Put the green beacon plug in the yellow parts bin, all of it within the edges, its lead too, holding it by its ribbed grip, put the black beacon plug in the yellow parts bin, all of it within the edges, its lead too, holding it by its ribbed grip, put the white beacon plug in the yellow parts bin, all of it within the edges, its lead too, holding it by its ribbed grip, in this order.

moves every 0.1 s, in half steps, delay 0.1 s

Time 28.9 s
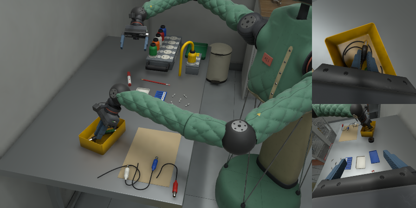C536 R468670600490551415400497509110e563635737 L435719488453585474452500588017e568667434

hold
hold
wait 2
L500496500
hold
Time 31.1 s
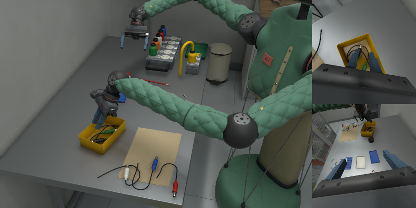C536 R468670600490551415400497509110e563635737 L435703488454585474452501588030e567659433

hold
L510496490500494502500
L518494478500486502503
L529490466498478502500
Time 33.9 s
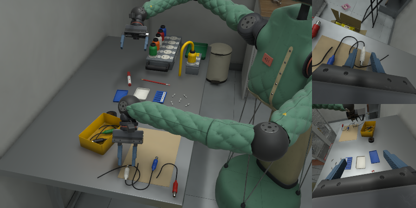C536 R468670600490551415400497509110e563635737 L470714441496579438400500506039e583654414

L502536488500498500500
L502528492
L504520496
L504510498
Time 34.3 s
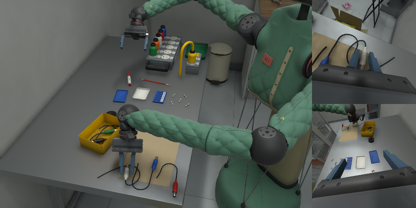C536 R468670600490551415400497509110e563635737 L470722439497579438400500505028e583658414

hold
hold
L502496500500500500472
hold
hold
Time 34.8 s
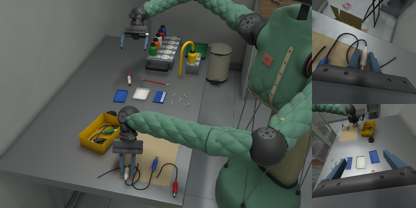C536 R468670600490551415400497509110e563635737 L470722439497579438400500505018e583658414

hold
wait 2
L502488500
L502474500500502500500
L502460502500504500500
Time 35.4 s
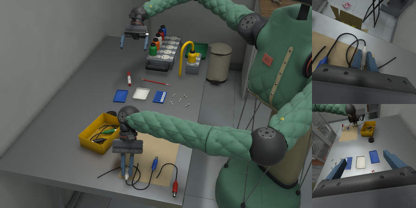C536 R468670600490551415400497509110e563635737 L470721439497579438400500505017e583657414

L502450504500506500500
L500436506500510500500
L496422508500514500500
L494408510500516500500
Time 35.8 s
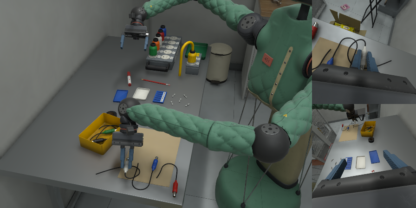C536 R468670600490551415400497509110e563635737 L469709440493579439401500511017e584650412

L496400514500520500500
L494392518500524502500
L492390522500526502500e500444504
L490392524500528500500e498444508
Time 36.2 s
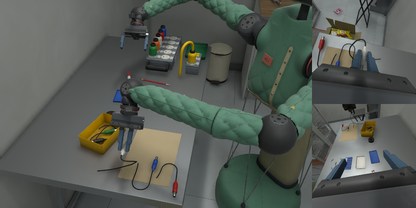C536 R468670600490551415400497509110e563635737 L468688444483578440404500527017e586638411

L490396528500528500500e494452512
L487400536500530500500e496458512
L485402542500530500500e490458518
L483414548500532500500
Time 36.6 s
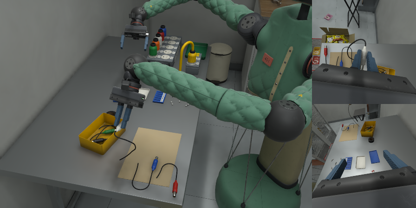C536 R468670600490551415400497509110e563635737 L464665451471578445412500548017e587626412

L481426554500532500500
L477436562500534502500
L477450568502534502500
L477462572502536500500
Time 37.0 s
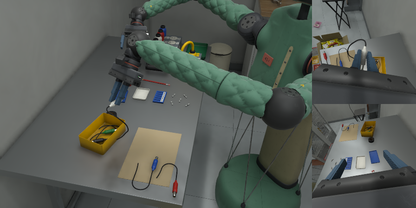C536 R468670600490551415400497509110e563635737 L459651464458578454427500568017e585621415

L475472572500536500500
L475480576500536502500
L477490574500534502500
L479494568500532502500
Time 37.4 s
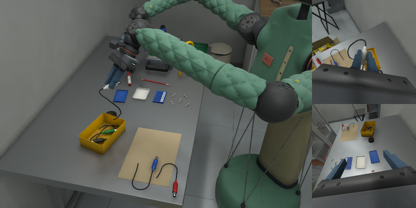C536 R468670600490551415400497509110e563635737 L453646480447578467447500585017e580620420

L483494560500528500500
L487496546502522500500e480504524
L489498540502518500500e480504524
L494496528500514502500e480514520
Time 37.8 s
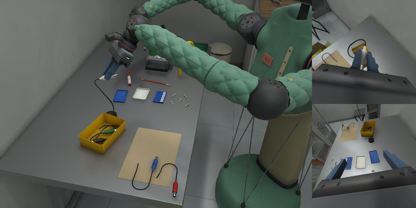C536 R468670600490551415400497509110e563635737 L449646492442579478464500593017e577620424

L498496520500510502500e484512516
L502498508
L502496502500502500500
hold
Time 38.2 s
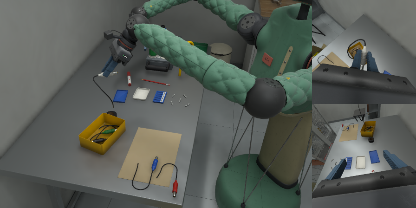C536 R468670600490551415400497509110e563635737 L448646496440578482470500595017e577621424

hold
hold
hold
hold
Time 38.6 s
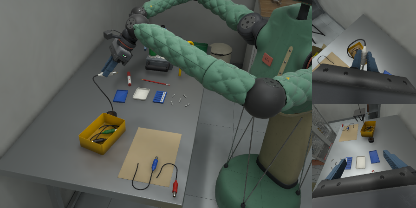C536 R468670600490551415400497509110e563635737 L448645496440578482470500596017e576621425

hold
hold
hold
hold
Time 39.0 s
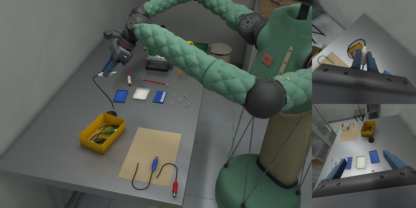C536 R468670600490551415400497509110e563635737 L448645496440578482470500596017e576621425

hold
hold
hold
L496512496500502500500
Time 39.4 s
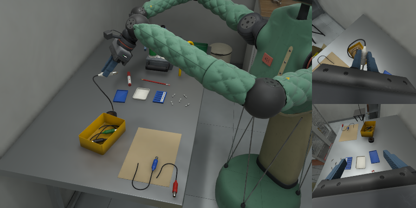C536 R468670600490551415400497509110e563635737 L448645496440578482470500596017e576621425

L486528494
L478546494500504502500
L472556494498504504500
L476568502498502506500
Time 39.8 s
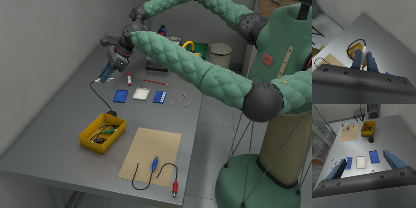C536 R468670600490551415400497509110e563635737 L442656495439578483473500596017e575627425

L482574512
L486578514500500504500
L486578510500500504500
L488580502
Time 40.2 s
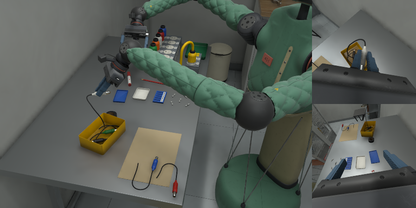C536 R468670600490551415400497509110e563635737 L438673497437576482473500596017e572637427

L490580496e482548518
Re486518496 L494582492500498498500e488544518
L498582490502498498500
L502582488502498494500
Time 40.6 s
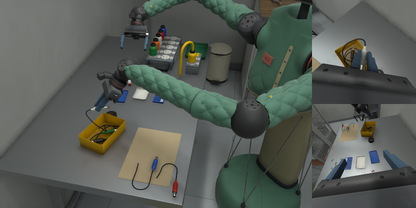C536 R468670600490551415400497509110e563635737 L436692496438576482472500596017e571646428

L504578484502500492500
L508574482502502490500
L510566482504502490500
L510556484504502488500
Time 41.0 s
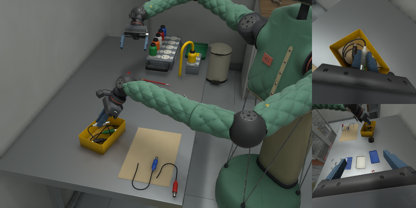C536 R468670600490551415400497509110e563635737 L437709492444581484473500596017e571655427

L510548486504504488500
L508534490502504490500
L508524494502502492500e492512514
L504510496
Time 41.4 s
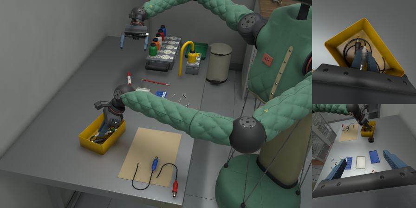C536 R468670600490551415400497509110e563635737 L438718490450586487475500597017e571658427

L502500498
hold
hold
hold
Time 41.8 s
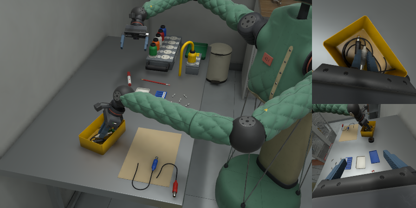C536 R468670600490551415400497509110e563635737 L438718490450586487475500597017e571658428

L504498500500500500513
hold
L502498498
hold
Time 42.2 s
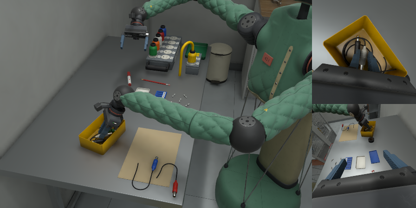C536 R468670600490551415400497509110e563635737 L438718490450586487475500597030e571658428

hold
hold
L502486500
L502466500
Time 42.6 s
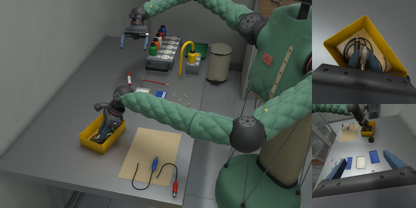C536 R468670600490551415400497509110e563635737 L438718490451586487475500597030e571658428

L508440500500500502507
L520418502
L538412509498500504525
L556418513498500508500
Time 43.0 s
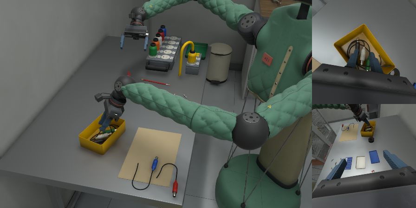C536 R468670600490551415400497509110e563635737 L442702491449585486475500597055e573650424

L568426517498500510518
L570434515498500512500e524468472
Re486512494 L564446515498500510507e520474478
L546460511498500506500
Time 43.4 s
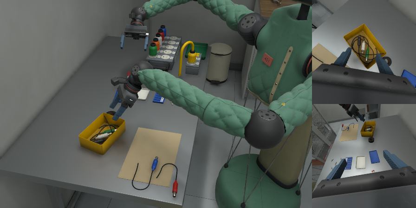C536 R468670600490551415400497509110e563635737 L456689495442580485475500597080e581643416

L526476506
hold
hold
hold
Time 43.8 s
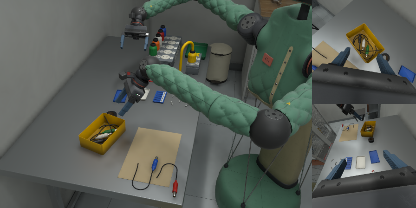C536 R468670600490551415400497509110e563635737 L459686495441579485475500597080e582641415

L504496500
hold
hold
L504496500
hold
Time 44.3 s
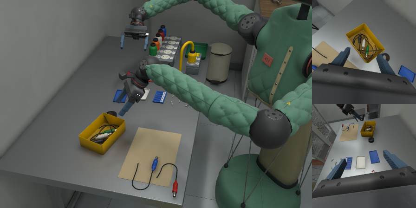C536 R468670600490551415400497509110e563635737 L459686495441580485475500597080e582641415

hold
hold
hold
hold
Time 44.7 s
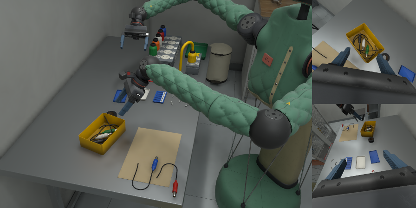C536 R468670600490551415400497509110e563635737 L459686496441580485475500597080e582641415

hold
hold
hold
hold
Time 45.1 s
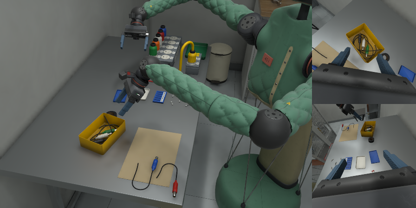C536 R468670600490551415400497509110e563635737 L459686496441580485475500597080e582641415

done
